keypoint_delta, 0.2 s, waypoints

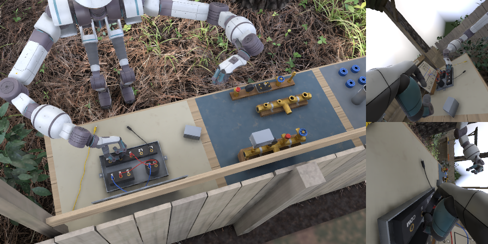R -215 1653 613, 48 68 -56, 73 4 68, 0, tips 25 43 134, 27 69 136, 9 56 80. L 266 1409 922, -27 86 -42, 67 49 57, 13, tips 24 -35 133, 26 -81 135, 8 -54 93. Base. Camera 1701, 6 89 45, 100 -6 0

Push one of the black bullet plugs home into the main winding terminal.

R498510498497500497503500503t504525485i506474481m500500499 L500500498504503504498499498t501500500i500500500m500500500 B500500501
